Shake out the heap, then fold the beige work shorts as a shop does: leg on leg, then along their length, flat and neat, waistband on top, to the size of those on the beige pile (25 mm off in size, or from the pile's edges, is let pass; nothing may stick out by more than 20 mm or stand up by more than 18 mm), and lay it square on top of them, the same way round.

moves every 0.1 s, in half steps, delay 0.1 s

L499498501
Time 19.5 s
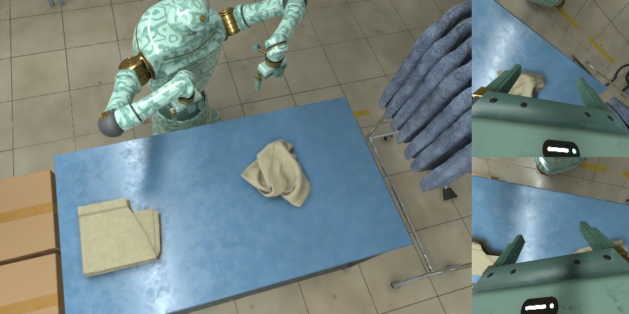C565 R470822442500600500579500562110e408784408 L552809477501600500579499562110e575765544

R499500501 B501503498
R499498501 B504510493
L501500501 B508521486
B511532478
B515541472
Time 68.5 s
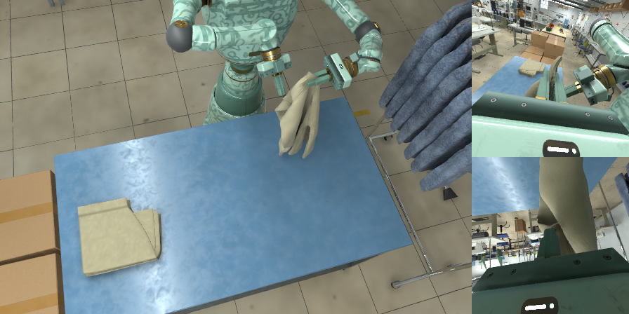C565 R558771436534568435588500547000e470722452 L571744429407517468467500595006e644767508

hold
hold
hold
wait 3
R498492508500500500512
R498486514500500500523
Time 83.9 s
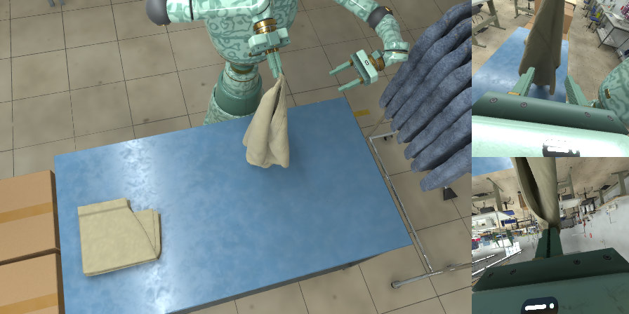C565 R546722418531550419593500536003e456704462 L599757440414542470467500595060e657762523

hold
hold
hold
hold
hold
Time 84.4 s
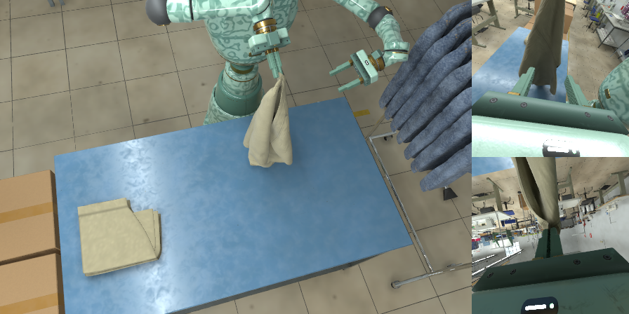C565 R546722418531550419593500536003e456704462 L599757440414542470467500595060e657762523

hold
hold
hold
hold
hold
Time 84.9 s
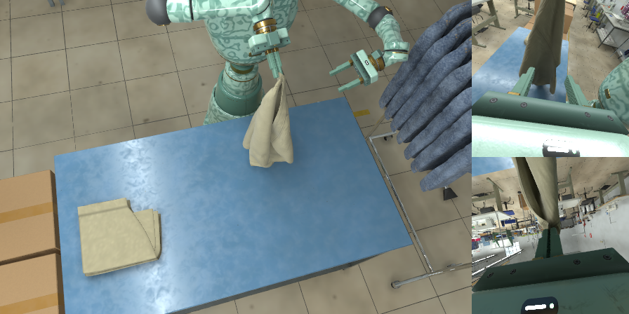C565 R546722418531550419593500536003e456704462 L599757440414542470467500595060e657762523

hold
hold
hold
hold
hold
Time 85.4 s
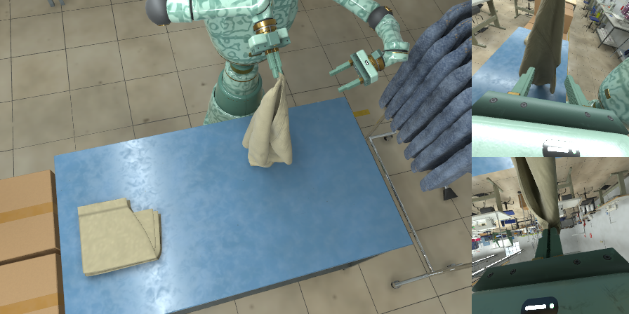C565 R546722418531550419593500536003e456704462 L599757440414542470467500595060e657762523

hold
hold
hold
hold
hold
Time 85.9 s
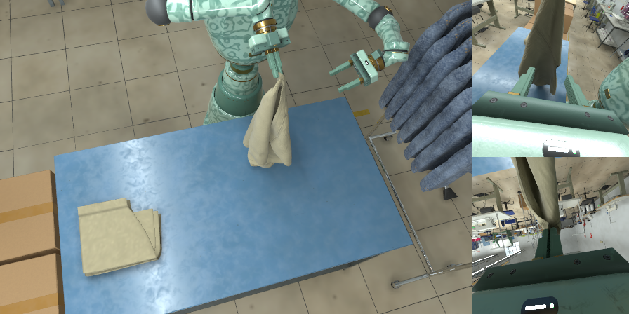C565 R546722418531550419593500536003e456704462 L599757440414542470467500595060e657762523

hold
hold
hold
hold
hold
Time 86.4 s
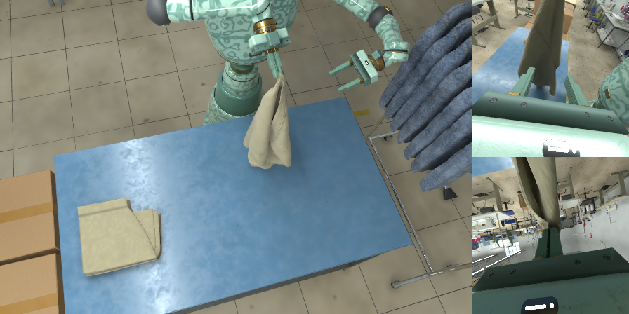C565 R546722418531550419593500536003e456704462 L599757440414542470467500595060e657762523

hold
hold
hold
hold
hold
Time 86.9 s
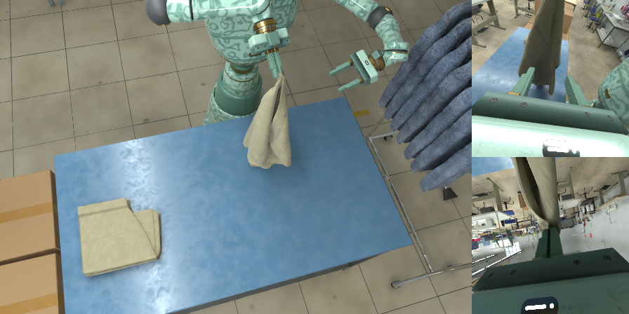C565 R546722418531550419593500536003e456704462 L599757440414542470467500595060e657762523

hold
hold
hold
hold
hold
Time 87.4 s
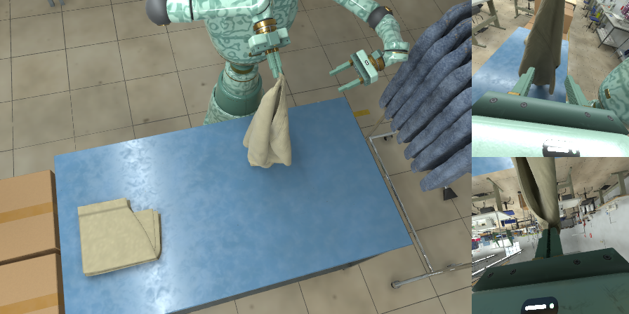C565 R546722418531550419593500536003e456704462 L599757440414542470467500595060e657762523

hold
hold
hold
hold
hold
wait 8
